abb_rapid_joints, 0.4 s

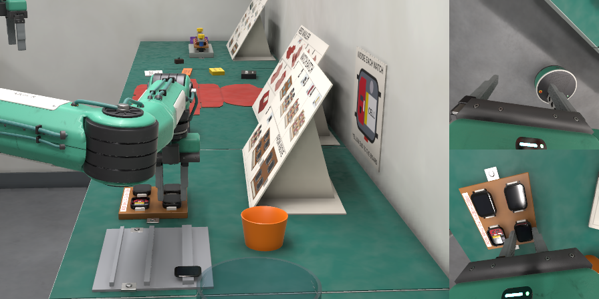R joints 82 51 -86 110 85 -90 -6, 546 -244 38, 0 0 -100, 90 -43 0, 35. L joints 7 100 10 107 105 -103 19, 429 544 241, 0 0 -100, 0 -100 0, 110. Torso joints 525. Base. Camera 20 -1450 537, 45 84 -30, 88 -47 0
T_ROB_R: MoveAbsJ [82.3,51.4,-86.0,110.1,84.7,-89.6,-5.8], vmax, fine, tool0;
T_ROB_R: g_MoveTo 34.7;
T_ROB_L: MoveAbsJ [6.9,100.1,10.4,107.1,105.1,-103.3,19.2], vmax, fine, tool0;
T_ROB_L: g_MoveTo 110.0;
Set_torso [525.4];
Set_base [0.0,0.0,0.0];

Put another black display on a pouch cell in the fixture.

T_ROB_R: MoveAbsJ [82.0,51.3,-86.1,110.0,84.3,-89.3,-5.8], vmax, fine, tool0;
T_ROB_R: g_MoveTo 49.7;
T_ROB_L: MoveAbsJ [6.8,100.2,10.4,107.0,105.1,-103.2,19.1], vmax, fine, tool0;
